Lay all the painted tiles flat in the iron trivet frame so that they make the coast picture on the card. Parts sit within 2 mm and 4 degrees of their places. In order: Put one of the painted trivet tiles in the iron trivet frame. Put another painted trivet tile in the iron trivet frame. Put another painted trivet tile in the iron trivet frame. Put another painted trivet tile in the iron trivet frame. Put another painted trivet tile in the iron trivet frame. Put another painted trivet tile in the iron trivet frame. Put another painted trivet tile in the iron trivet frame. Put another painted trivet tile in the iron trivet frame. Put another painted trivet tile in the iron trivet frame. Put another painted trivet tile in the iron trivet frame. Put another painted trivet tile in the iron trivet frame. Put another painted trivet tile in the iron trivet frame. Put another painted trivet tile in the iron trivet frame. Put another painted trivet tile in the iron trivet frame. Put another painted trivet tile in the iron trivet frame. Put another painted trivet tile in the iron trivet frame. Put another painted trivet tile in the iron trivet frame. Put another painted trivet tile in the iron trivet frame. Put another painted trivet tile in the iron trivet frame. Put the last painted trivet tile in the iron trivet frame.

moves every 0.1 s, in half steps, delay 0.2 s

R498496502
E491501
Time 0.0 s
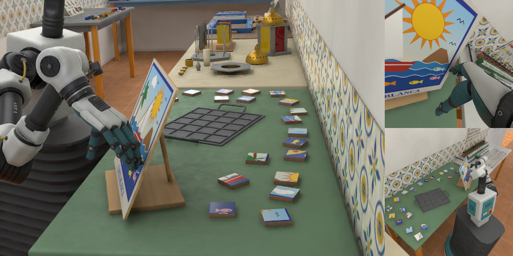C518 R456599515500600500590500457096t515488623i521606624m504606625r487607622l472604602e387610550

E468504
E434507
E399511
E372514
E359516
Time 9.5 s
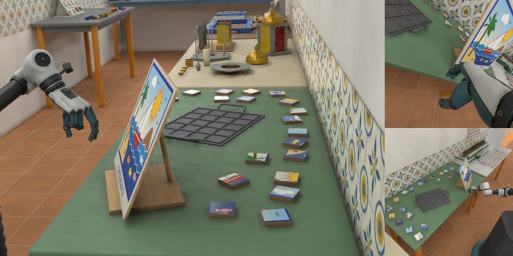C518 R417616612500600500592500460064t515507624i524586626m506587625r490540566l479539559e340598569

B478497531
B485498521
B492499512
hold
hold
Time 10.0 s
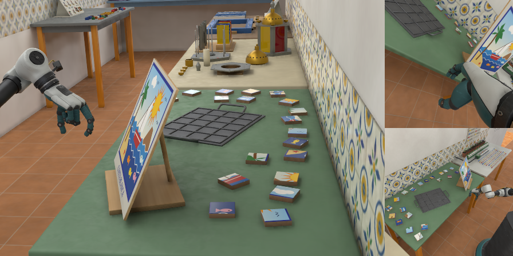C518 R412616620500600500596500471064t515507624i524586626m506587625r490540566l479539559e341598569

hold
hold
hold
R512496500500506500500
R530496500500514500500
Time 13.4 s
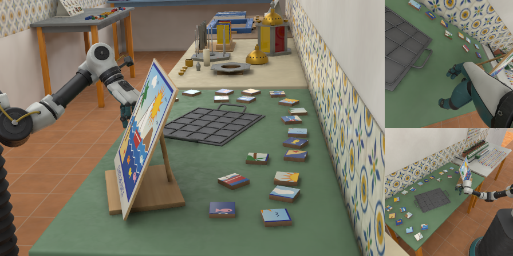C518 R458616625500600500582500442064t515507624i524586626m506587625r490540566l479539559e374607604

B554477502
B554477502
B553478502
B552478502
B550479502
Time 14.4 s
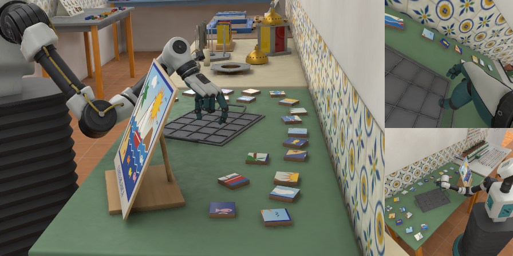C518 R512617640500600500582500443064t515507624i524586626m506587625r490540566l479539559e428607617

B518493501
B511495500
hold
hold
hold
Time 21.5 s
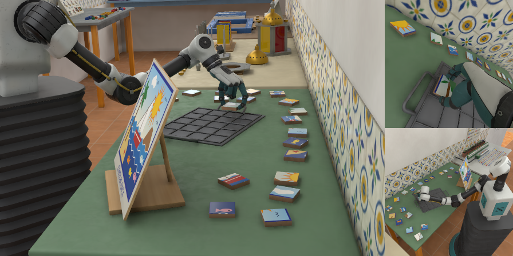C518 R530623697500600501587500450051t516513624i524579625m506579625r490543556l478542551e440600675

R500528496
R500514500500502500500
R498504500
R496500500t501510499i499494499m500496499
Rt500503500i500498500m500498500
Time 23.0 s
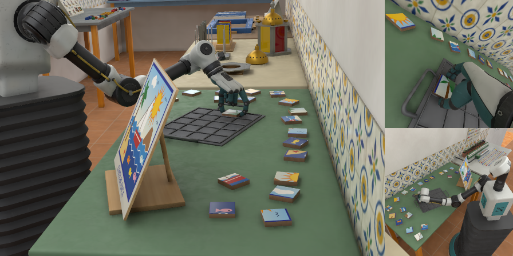C518 R531628696500600500585500448064t515507624i524586625m507586625r490541562l478540555e440601674

R534448470500504500500r500500502
R555458453500506500500r500500502l500500502
R569470441500508500500r500500502
R573486437500510500500r500500502l501500501
R573492439500510498500
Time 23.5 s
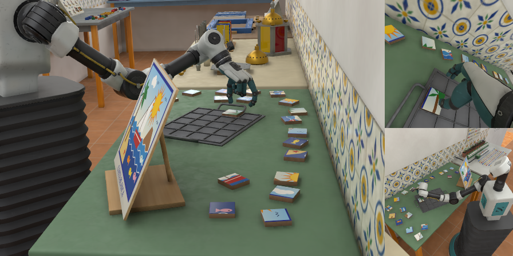C518 R539619690500600500584500445064t515507624i524586625m507586625r490541564l478540558e447595672

R555496451l501499501
R536494467500504498500
R514494484
R504494496
hold
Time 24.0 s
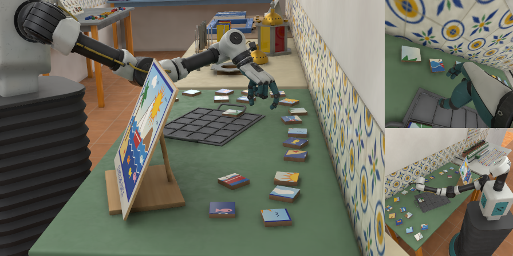C518 R554618678500600500580501440064t515507624i524586625m507586625r490540566l479539560e458585667

hold
hold
B502501500
B507504499
B514508499
B522512498
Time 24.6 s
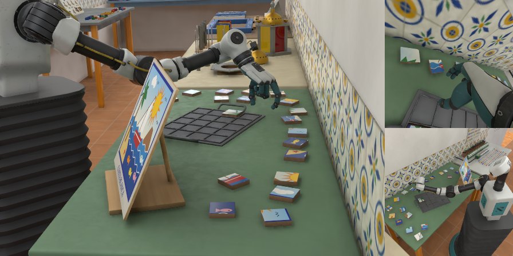C518 R555618678500600500580500440064t515507624i524586625m507586625r490540566l479539560e459584667

B529516498
B535519497
B540522496
B544524495
B547526495
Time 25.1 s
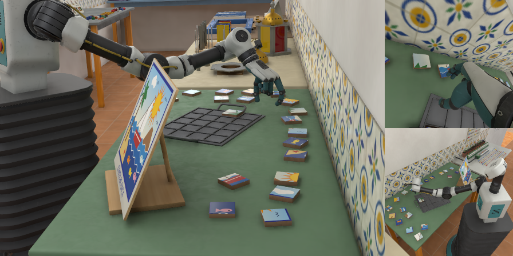C518 R560618688500600500580500440064t515507624i524586625m507586625r490540566l479539560e465584679

B548527496
B548527496
B546526496
B544524496
B541522496
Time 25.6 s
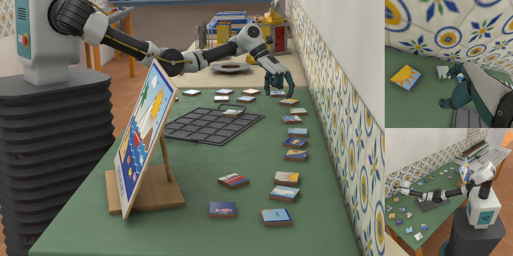C518 R572618710500600500579500439064t515507624i524586625m507586625r490540566l479539560e476584701

B535519497
B529516497
R494494498 B522513498
B515508498
B507504499
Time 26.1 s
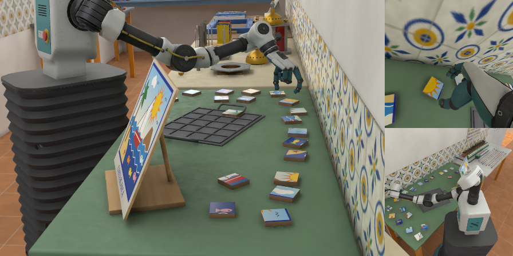C518 R582618727500600500578500438064t515507624i524586625m507586625r490540566l479539560e486584720

hold
hold
hold
hold
R498518502
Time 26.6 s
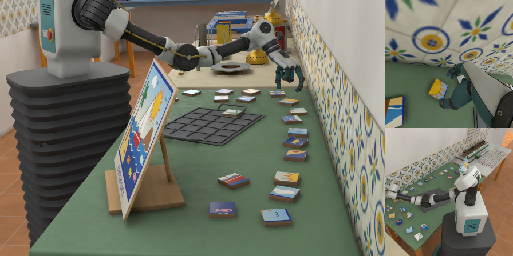C518 R584618730500600500578500437064t515507624i524586625m507586625r490540566l479539560e488585723

R498538498
R496550496
R498540498500502500500
R496532500
R496522502t500505500i499495500m500495500
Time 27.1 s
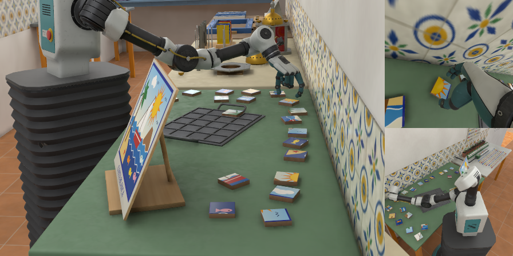C518 R584624730500600500578500437064t515507624i524586625m507586625r490540566l479539560e487586723

R496512500
Rt500505500i500495500m500495500
Rt500504500i500495500m500495500
Rt500504500i500495500m500495500
Ri500499500m500499500
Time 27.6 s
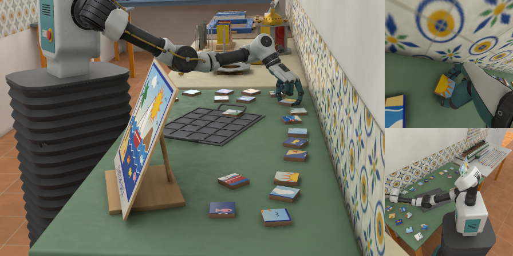C518 R584630730500600500577500437055t515512624i524582625m507582625r490540566l479539560e487586723

Rt501510499i500498499m500498499r500500497l500500498
Rt501514499i499496500m500496499
R498492500i499494500r500500497l501500497
R498478500t501513499i499492500m499492499r500500497
R498460498500498498500r500500497l501501497
R494444486500484498500t500513498i500492499r500500497
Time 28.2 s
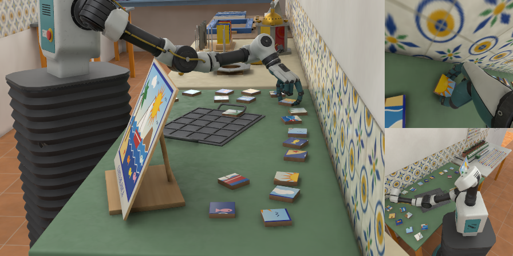C518 R584630730499600500577500437052t515514624i523581626m507581625r490540563l479539557e487586723

R485440472500470500500r500500497l500500498
R477452463500456500500m500494499l500500498
R467470461500448500500r500501497l500500498
R455486461500444500500
R443492465500442500500
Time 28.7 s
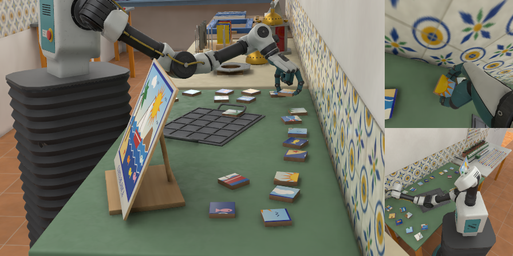C518 R582619725500600500588500452051t515513624i524579625m506580625r490540559l479539553e485592716

R427494472500440500500r499501499l500501499
R415496478500440500500
R402496484500438500500
R396496491500440502500r500502499l500501499
R408496496502452502500
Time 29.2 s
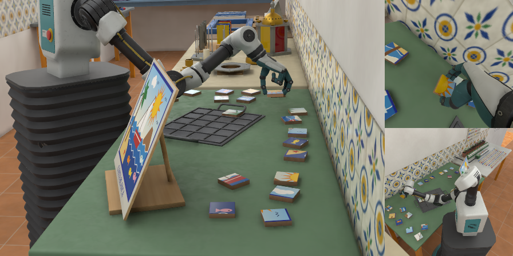C518 R568618717501600500600499500051t515513624i524579625m506580625r490542557l479541552e475604690

R434496502502468502500
R464498503502484502500
hold
hold
hold
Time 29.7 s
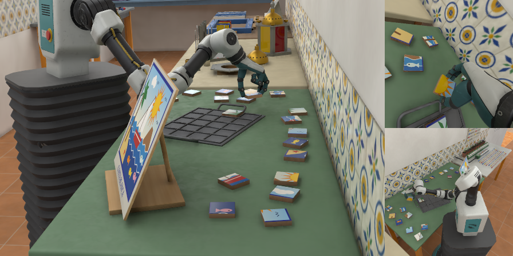C518 R548618715501600499593499536051t515513624i524579625m506580625r490543556l478541551e466602664

hold
hold
B500500499
B499498491
B498495476
B497492458
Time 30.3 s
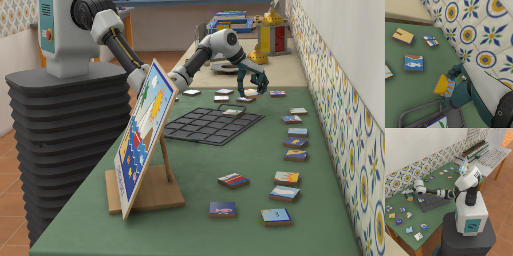C518 R548618715500600500593500536051t515513624i524579625m506580625r490543556l478541551e466602663

B496489444
B495487434
B495486430
B495486429
B495487434
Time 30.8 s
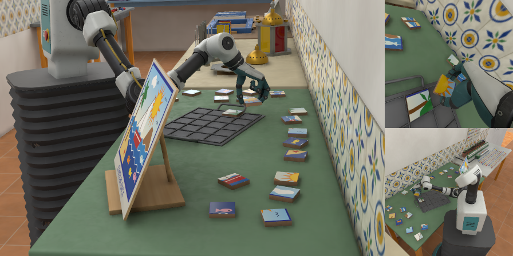C518 R545618687500600500598500521051t515513624i524579625m506580625r490543556l478541551e456602647

B496490446
B497492460
Rt502514498 B498496478
hold
hold
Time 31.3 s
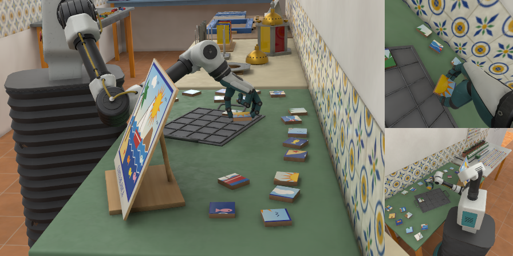C518 R534618649500600500600500501051t515513624i524579625m506580625r490543556l478541551e438602629

hold
hold
hold
hold
hold
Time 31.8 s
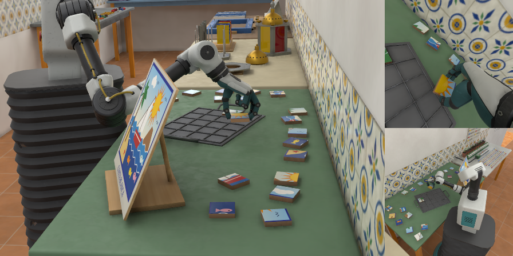C518 R533618647500600500600500499051t515513624i524580625m506580625r490543556l478541551e437602629

R497496503500498500500
R494496502500488500500
R489496505500476500500
R483496505500462500500
R479496507500452500500
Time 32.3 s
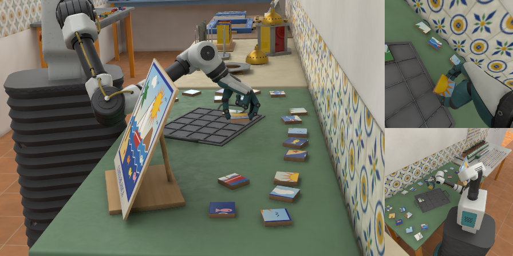C518 R532618647500600500600500505051t515513624i524580625m506580625r490543556l478541551e436601627

R478494505500446500500
R479494507502446499500
R479496507502446499500
R479498507502446499500t500514498i499493499m500494498
R481500506500448500500
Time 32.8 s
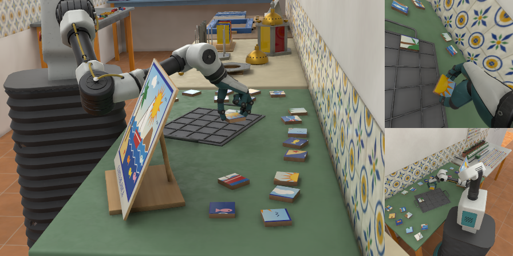C518 R527618648500600500589500545051t515513624i524580625m506580625r490543556l478541551e432587612

R481504506500450500500
R481508506500452500500
R483510505502456499500
R485514506502466499500
R489516505500478500500
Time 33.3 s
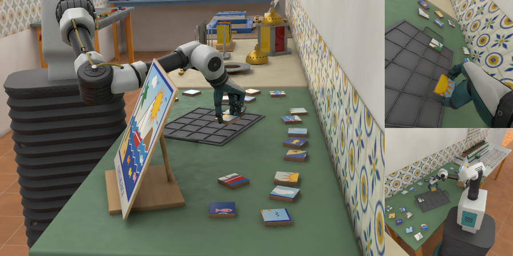C518 R523620649500600500561500579051t515513624i523580625m506580625r490543556l478541551e433578607

R494510502500490500500
R497502503500496500500
R499496503
hold
hold
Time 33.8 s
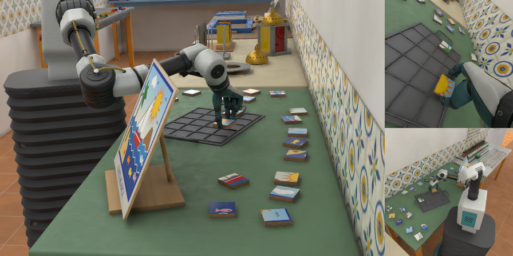C518 R521623650501600501549499587051t515513624i523580625m506580625r490543556l478541551e434581609

hold
hold
R497496499
hold
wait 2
R499512503499500503500
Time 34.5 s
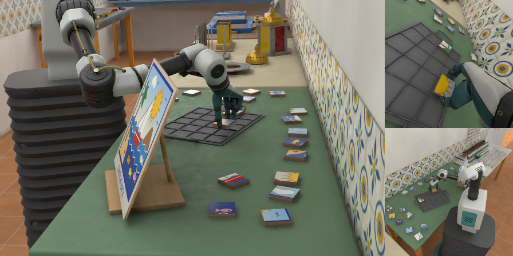C518 R521623649501600501549499587051t515513624i523580625m506580625r490543556l478541551e434581609

R499528503
R499528503
R498516501
R499506503
R499502503t500510499i500495499m500495499
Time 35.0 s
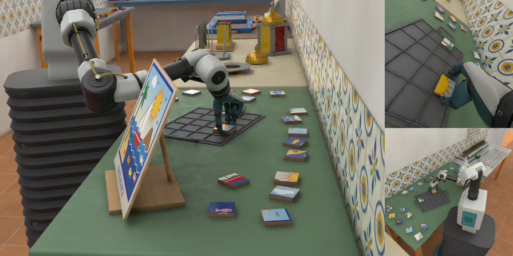C518 R521628650499600500549500587051t515513624i523580625m506580625r490543556l478541551e434585612

Rt500503500i500498500m500498500
Rt500499500i500501500m500501500
Rt500497500i500503500m500503500
Rt500496500i500505500m500505500
Rt500495500i500505500m500505500r500498504l500499503
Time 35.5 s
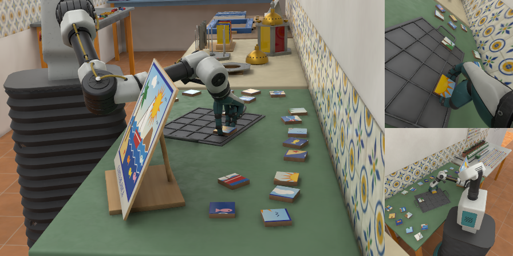C518 R521629650499600500549500587054t515512624i524581625m506581625r490543556l478541551e434587613

Rt500497500r500499503
Rr500498506l501498506
R498494501r500499504l500499503
R500478500500502500500r500500504l500500502
R506462500500506500500r500500502l500500502
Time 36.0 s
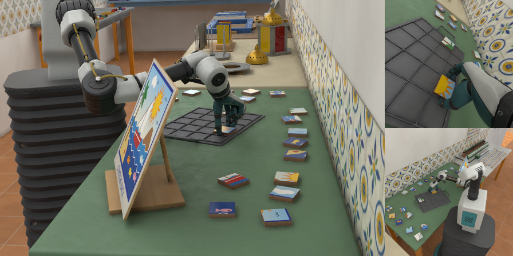C518 R521629650499600500549500587064t515507624i524586625m506586625r490541561l479539556e434587613

R533448497500522500500r500500502
R560448494500542500500r500500502
R581462492500556500500r500500502l501500502
R587478489498560501500r500499501
R589492490498560501500r500499501
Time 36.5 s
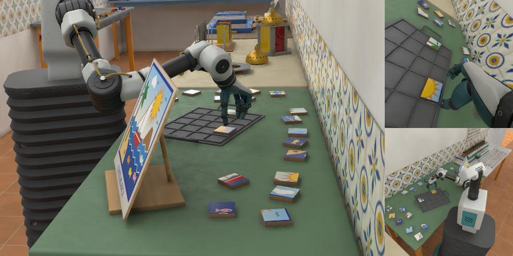C518 R530619648499600501566500575064t515507624i524586625m506586625r490541565l478539558e438586614

R589496490497560499500
R589498489497562499500
R588496487497562499500
R589498489497562499500
R587500489497560497500
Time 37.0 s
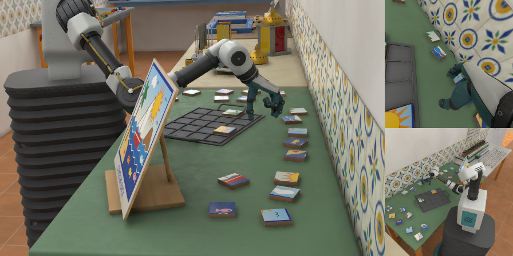C518 R553618645498600501595501532064t515507624i524586625m506586625r490540566l479539560e454597636

R583508491497558497500
R574514490497552499500
R552520495497538499500
R529518496497522499500
R510512498
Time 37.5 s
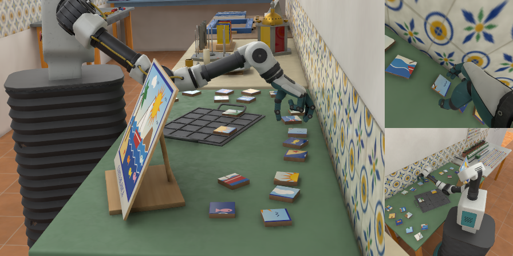C518 R574620643499600502599502484064t515507624i524586625m506586625r490540566l479539560e472591658

hold
R496498502
hold
hold
R496516502497500499500
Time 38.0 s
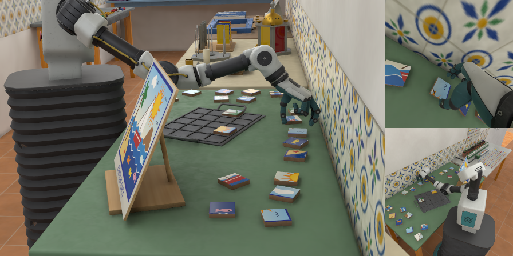C518 R576623643499600501598501478064t515507624i524586625m506586625r490540566l479539560e475588662

R496534502
R494538502
R498522501t500506500i500494500m500495500
R496510502499500498500
Rt500505500i500495500m500495500
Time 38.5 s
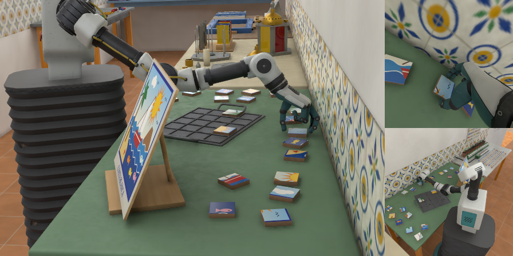C518 R576629643500600500598500478064t515507624i524586625m506586625r490540566l479539560e474590662

R496498502t500504500i500495500m500495500
Rt500499500i500500501
Rt500504500i500499500m500499500
Rt501510499i500496499m500498499r500500497l500500498
Rt501515499i499494499m500496499
R496492502t501513499r500500497l501500497
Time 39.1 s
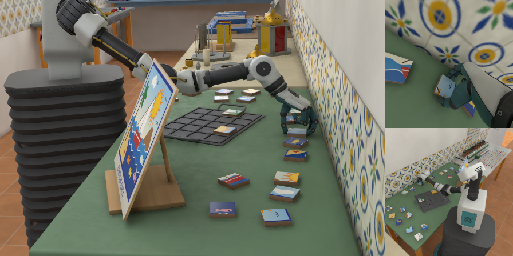C518 R576630643500600499598500478053t515512624i524580626m506580625r490540566l479539560e474590662

R499478503t501514498i499493499m500493499r500500497
R494460502500498500500r500500497l501500498
R478442509500484500500r500500497l500500498
R454438519502466504500t500513499i500493500r500500497l500500498
R434452530500452506500
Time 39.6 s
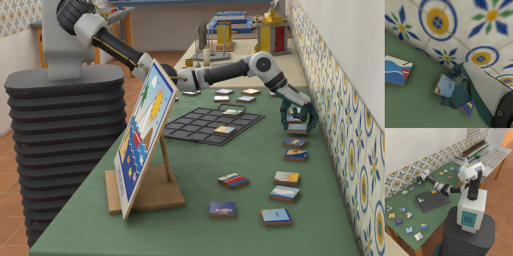C518 R576626643500600500598500479051t515514624i523580625m507580625r490540561l479539556e474590662

R426468536500442506500r500501497l500501498
R421486538499440507500
R422492537499438507500
R421496538499438507500t501514498r499501499l500501499
R422496537500438506500
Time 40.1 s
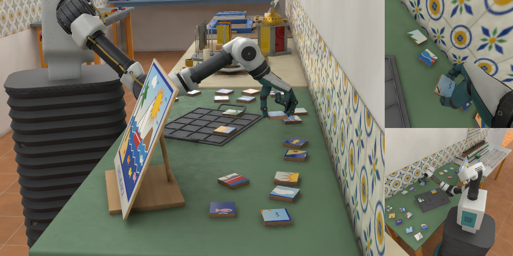C518 R559618650496600498597504523051t515513624i524580626m507580625r491541557l479540553e465597652

R421496538499438507500
R421498538499440507500r500502499l500501499
R421504538498440505500
R423512535496442506500
R442518527498454505500
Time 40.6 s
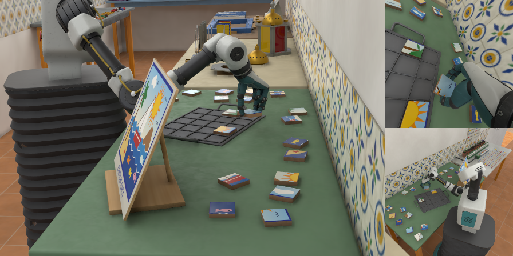C518 R539618659494600493572510569051t515514624i524580626m507580625r490543556l478542551e455599641

R462518518499470503500
R482512510
hold
R499496503501500502500
hold
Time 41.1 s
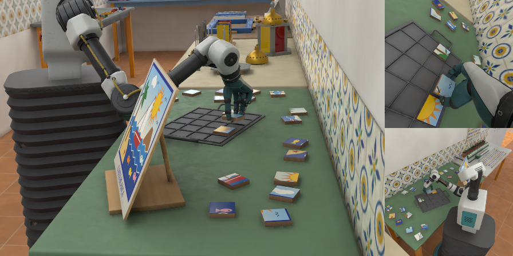C518 R529622663495599489550512586051t515514624i524580626m507580625r490543556l478542551e449601638

hold
hold
R496510502499500498500
R497522503
R497524503
R499514503
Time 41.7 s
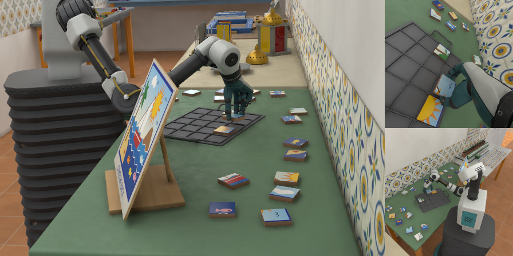C518 R529623663494599489550512586051t515514624i524580626m507580625r490543556l478542551e449602638

R498508501
Rt501510499i499495499m499495499
R498498501t500503500i500498500m500498500
Rt500499500i500501500m500501500
Rt500497500i500503500m500503500
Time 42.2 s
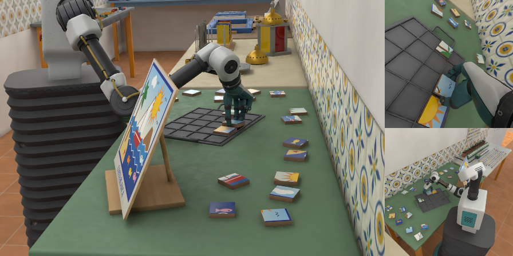C518 R529628663494599489550512586051t515513624i524580625m506580625r490543556l478542551e448603639

Rt500495500i500505500m500505500
Rt500495500i500505500m500505500r500498504l501498502
Rm500503500r500499503l500499503
Rt500499500r500498507l501498505
R498494501r500500504l500499503
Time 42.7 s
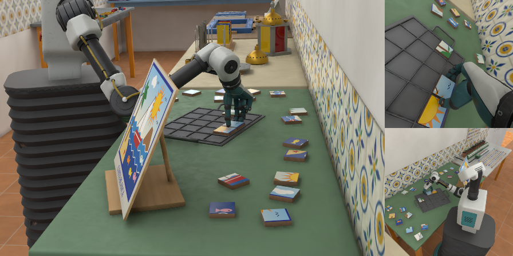C518 R529628663494599489550512586062t515508624i524585626m507585625r490542557l478542551e448603639

R499480498500502500500r500500504l501498503
R504462490500508500500r500500502l501499503
R519452462501524497500r500500502
R534452431501540497500r500500502l500500502
R545466407503552497500r500499501
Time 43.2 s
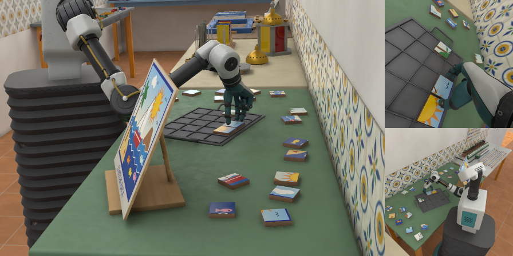C518 R530624662494599489551512585064t514507624i524586625m506586625r490541564l479539557e449602638

R549482401505558496500r500499501
R550494398505560496500
R552494398502560495500
R551496396500560494500
R550498398500560494500
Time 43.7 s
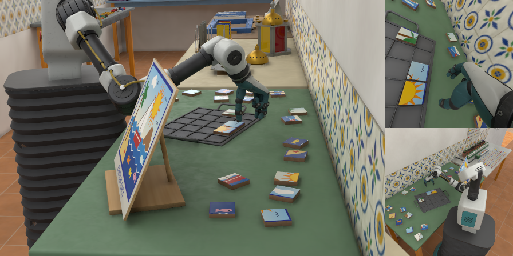C518 R541618641493600495583509556064t514507624i524586625m506586625r490540566l479539559e450593627

R550498398500560494500
R550496398500560494500
R549498401500558494500
R546502404498556494500
R542508415498552494500
